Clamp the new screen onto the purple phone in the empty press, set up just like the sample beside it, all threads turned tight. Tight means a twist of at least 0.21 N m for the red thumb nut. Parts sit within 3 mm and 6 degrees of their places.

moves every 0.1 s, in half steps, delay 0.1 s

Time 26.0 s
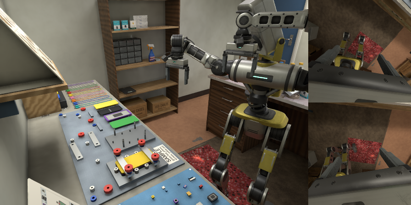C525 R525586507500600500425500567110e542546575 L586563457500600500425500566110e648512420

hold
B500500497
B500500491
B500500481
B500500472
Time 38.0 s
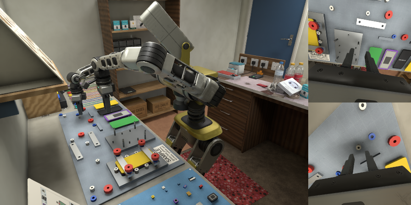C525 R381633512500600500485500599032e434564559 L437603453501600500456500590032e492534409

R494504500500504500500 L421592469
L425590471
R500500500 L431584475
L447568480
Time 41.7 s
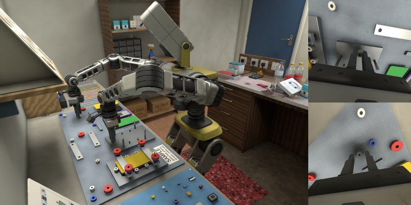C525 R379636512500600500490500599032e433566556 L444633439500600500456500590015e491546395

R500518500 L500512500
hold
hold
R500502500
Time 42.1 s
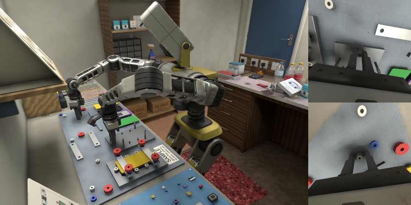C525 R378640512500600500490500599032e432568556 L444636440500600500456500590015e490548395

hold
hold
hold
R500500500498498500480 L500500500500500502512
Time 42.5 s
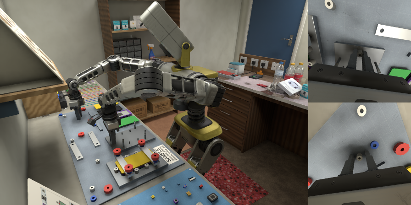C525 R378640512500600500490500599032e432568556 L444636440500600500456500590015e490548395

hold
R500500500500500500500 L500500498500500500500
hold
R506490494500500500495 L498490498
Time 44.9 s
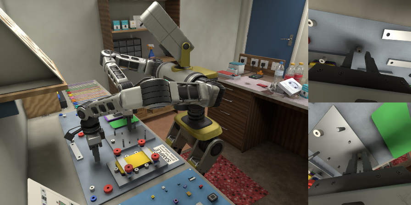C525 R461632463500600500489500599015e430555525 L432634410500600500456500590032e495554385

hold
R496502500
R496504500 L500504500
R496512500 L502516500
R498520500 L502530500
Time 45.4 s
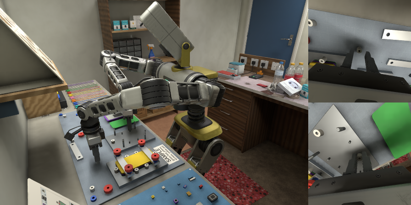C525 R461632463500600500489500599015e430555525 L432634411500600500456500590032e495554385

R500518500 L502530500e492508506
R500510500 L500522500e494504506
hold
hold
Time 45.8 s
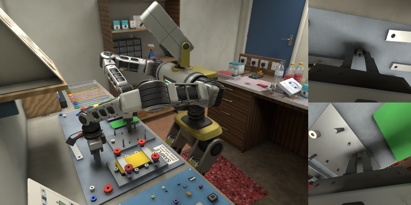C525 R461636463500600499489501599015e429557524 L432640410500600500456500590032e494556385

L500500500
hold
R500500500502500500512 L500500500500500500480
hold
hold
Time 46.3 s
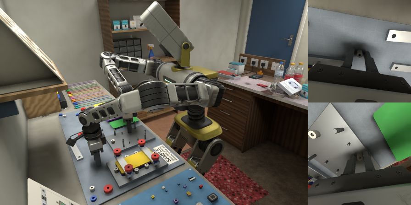C525 R461636463500600500489500599027e429557524 L432640410500600500456500590016e494556385

hold
R498496500
R488476497498504500500 L500500502500500500496
R472452495498510500500
R444434490500516500500
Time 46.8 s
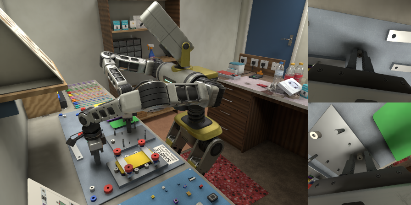C525 R459634463500600500490500600027e430556525 L432640411500600500456500590015e494556385

R419430485502522500500
R399456482502528500500e503488512
R385488479500534500497e500502500
R379516477500534500500e495518486
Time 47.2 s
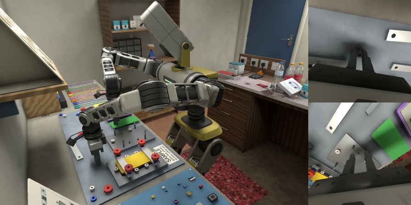C525 R443621460500600500507500600027e431552529 L432640411500600500456500590015e494556385

R381530477500534502500e493526474
R381536477500534502500
R383538477500532502500 L502496500
R387536479500532502500 L510478510
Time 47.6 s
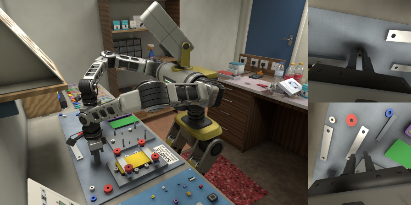C525 R416625455501600500533499595024e429557524 L432640411500600500456500590015e494556385

R397534480500530502500 L523456523
R419526483500524502500 L544442546
R442520488500516502500 L563436565
R468510493498508504500 L571434575
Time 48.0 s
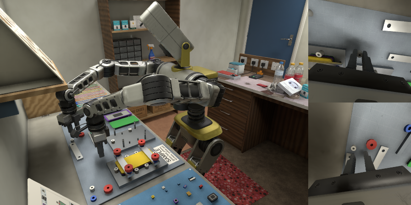C525 R394632451501600501553499585024e430566512 L438632416499600500456500590015e497549385

L575440577e525440513
R500502498500500502500 L581466583e515450521
L584494588e503464528
R500502500 L582518588e490476538
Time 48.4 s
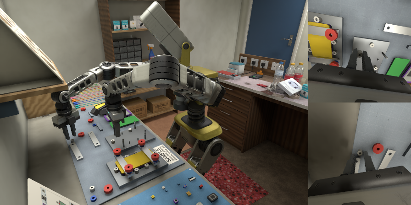C525 R390633450500600500556500583024e430568509 L454620434499600500456500590015e502537387

L580532585e480482547
L579536581e474486555
L573536575e471490559
L556532558502500498500e476496553
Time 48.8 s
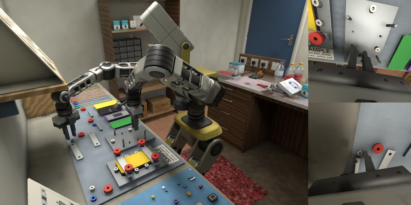C525 R390634450500600500556500583024e430568509 L470625450499600499456500590015e498532398

L536528538
L517516519
hold
L500500500
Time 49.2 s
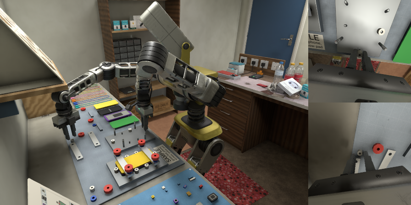C525 R390634450500600500556500583024e430568509 L481631462500600500456500590015e494531407

hold
hold
L500504500
R500502500 L500510500
R500516500 L500516500
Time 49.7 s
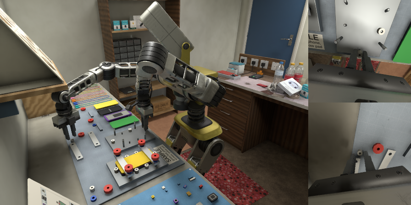C525 R390634450500600500556500583024e430568509 L481632462500600500456500590015e494532407

R500530502 L500520500
R500530502 L500518500
R500520502 L500510500
R500510500 L500504500
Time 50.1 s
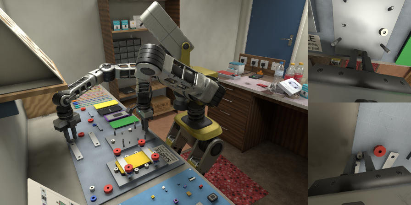C525 R390638450500600500556500583024e430570509 L481636462500600500456500590015e492533408

hold
hold
R500500500500500500488 L500500500500500500512
hold
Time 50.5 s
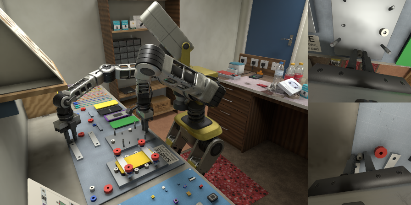C525 R390640450500600500556500583024e430571509 L481636462500600500456500590015e492534408

hold
hold
L500496498
R500500500500500500495 L496476494
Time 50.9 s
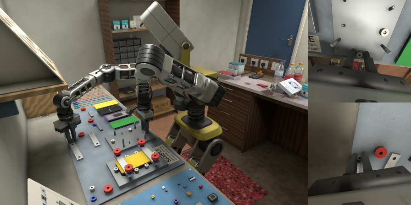C525 R390640450500600500556500583015e430571509 L481636461500600500456500590027e492534408

L493454486
L483434467500498500500
L472424447500496500500
L459442424500496500500e553490432
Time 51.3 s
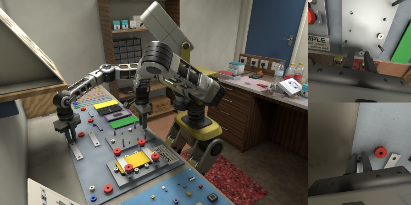C525 R390640450500600500556500583015e430571509 L478625456500600500455500589027e497531401

L450470406498494500497
L448486400498494500500
R500496500 L446492398500494500500
R508476498 L446494398500494500500
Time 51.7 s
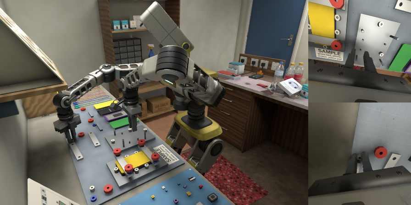C525 R390640450500600500556500583015e430571509 L467618436500600500451500587024e508532386

R520456497 L446494398498494500500e524520463
R554452490 L448498398498494500500e517518473
R589460484 L446500400498494502500e511522476
R607468483 L448510400500494502500e503528480
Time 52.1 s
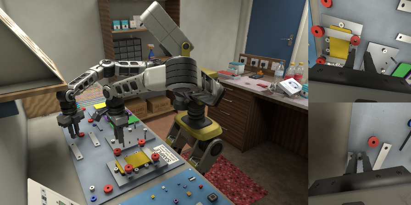C525 R399631449499600500556501583015e430565512 L456617413500600500447500585024e513537377

R613474483e505458512 L448520400500494500500
R615476481 L450536406498496500500
R617476479 L452550412498496502500e479556487
R617476479 L455556418498494502500e479564487
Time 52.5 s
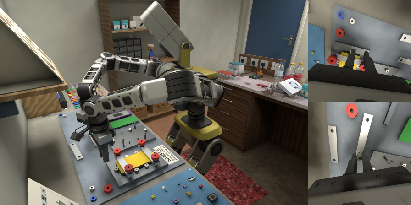C525 R424625445499600500556501583015e431556515 L445623391501600500444500583024e512545373

R615478479 L461552426
R613480481500500498500 L468540443500496500500
R611486481 L476526461
R597516484 L487512481
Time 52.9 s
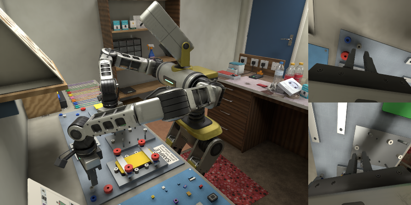C525 R449621440499600500556500583015e434550510 L437633376501600501441500581024e507557372

R575548487 L494504496498500502500
R544558492
R518548497e503518480
R506528500e502508490
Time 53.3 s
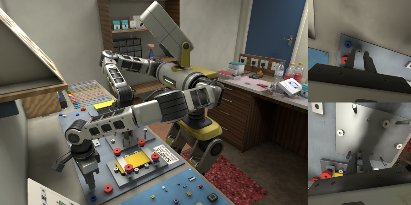C525 R463630438500600500556500583015e436552501 L436634375500600500441500581024e505559373

hold
hold
hold
R496500500
R496502502 L500502500
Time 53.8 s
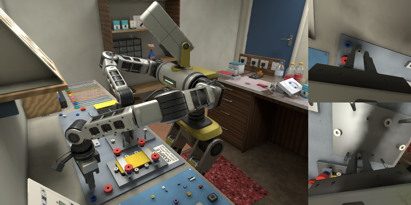C525 R463632438500600500556500583015e437553500 L436634375500600500441500581024e505559373

R498512502 L502516500
R498520500 L504530502
R498518500 L504530502
R500510500 L500520500
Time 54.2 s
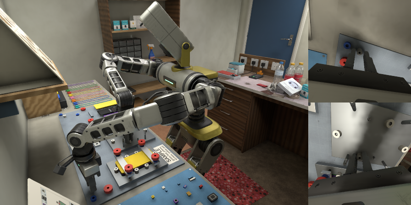C525 R463635438500600500556500583015e436554500 L437638375500600500441500581024e505560372

L500510500
L500504500
hold
hold
R500500500500500500512 L500500500500500500488
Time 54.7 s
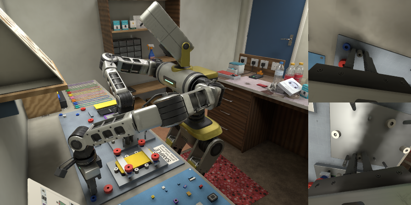C525 R463636438500600500556500583015e436555500 L437640375500600500441500581024e505562372

hold
hold
hold
R498486502 L504488506
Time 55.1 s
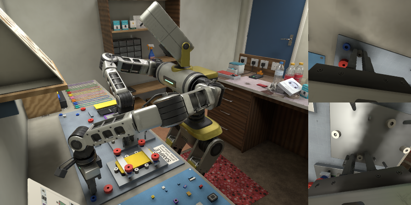C525 R463636438500600500556500583027e436555500 L437640375500600500441500581015e505562372

R494460504 L509466518500500500495
R481440515 L520448539
R461428534 L533440563e526446497
R438438553 L543436582
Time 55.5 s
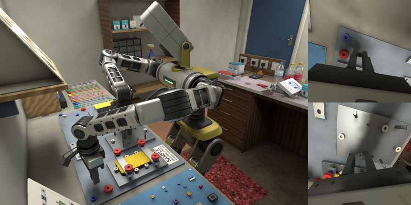C525 R460626441500600500555500583027e436551504 L440632381500600500441500581015e508557371

R419462567 L546434588
R411482574 L548442592
R407494578e490508592 L550458596
R409498578e496508586 L554478602502500500500e505464516
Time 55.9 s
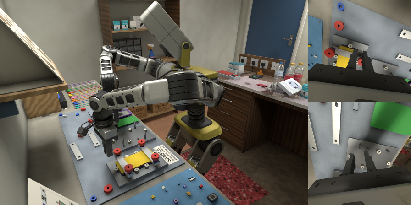C525 R442618456500600499556500583027e432548523 L450619401500600499441500581015e513545372

R409498576e501510580 L556496606e495468522
R407498576e505514572 L556512604e481476527
R407498578e507516566 L554526602e470484535
R407500578e508516556 L550538596e462490538
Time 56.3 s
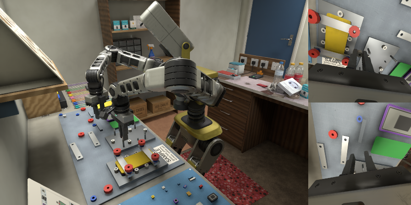C525 R421618473500600499556500583027e432551541 L462619424499600499441500581015e512538377

R407498576 L544546586e454498542
R409498576 L537548570e456506540
R409498576 L526544547e465510533
R409498576 L515530527
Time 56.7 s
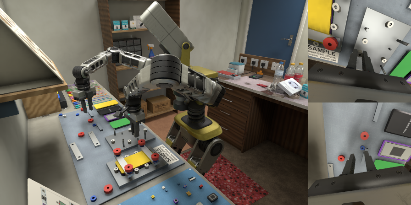C525 R400618490501600500556500583027e434554553 L471629441499600499441500581015e503537386

R407498576 L506512510
R411498574
R417498571 L500500500
R429500559
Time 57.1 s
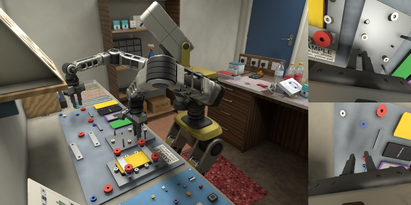C525 R380617507501600500556500583027e434558555 L473631444499600500441500581015e500538389

R446498544
R465498525
R486498509
hold
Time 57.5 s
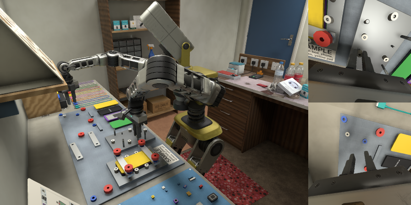C525 R370617515501600500556500583027e432560552 L473631444499600500441500581015e500538389

hold
L500504500
L500510498500500498500
L500518498
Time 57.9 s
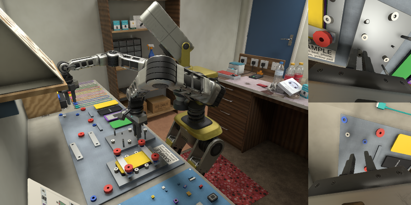C525 R370617515500600500556500583027e432560552 L473632444500600500441500581015e500538389

L500520500
L500516500
L500510500
hold
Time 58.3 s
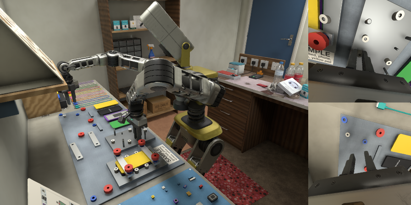C525 R370617515500600500556500583027e432560552 L473636444500600500441500581015e498541389

hold
hold
L500500500500500500512
hold
hold
